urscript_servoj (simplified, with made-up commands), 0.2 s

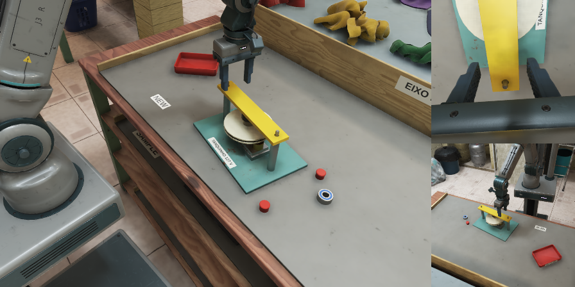R joints 6 26 -8 99 4 55 90, 557 -107 179, 1 -1 -100, -96 27 -1, 58. Torso joints 494. Base. Camera 15 -579 661, 50 51 -70, 71 -70 0
servoj([0.0969, 0.4507, -0.1480, 1.7366, 0.0725, 0.9527, 1.5752])
rq_move(120)
set_torso([0.494])
set_base([0.000, 0.000, 0.0000])

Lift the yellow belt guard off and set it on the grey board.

servoj([0.0961, 0.4566, -0.1463, 1.7387, 0.0753, 0.9428, 1.5744])
set_base([0.000, 0.000, -0.0002])
